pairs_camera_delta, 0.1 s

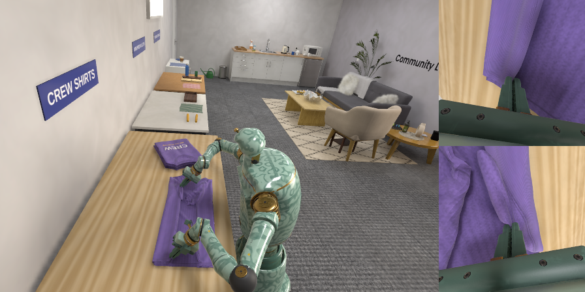R -232 245 1567, -65 70 29, -75 -56 -35, 3. L -209 490 1124, -65 70 31, 76 55 35, 2. Base. Camera 1781, 9 -88 -46

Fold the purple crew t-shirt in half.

R: position x=+1 y=+0 z=+0 rotation rx=+0.2 ry=+0.3 rz=+0.6 grip=+10 | L: position x=+0 y=+0 z=+1 rotation rx=-0.4 ry=-0.2 rz=+0.2 grip=+15 | base forward=+0 left=+0 turn_left=+0.0
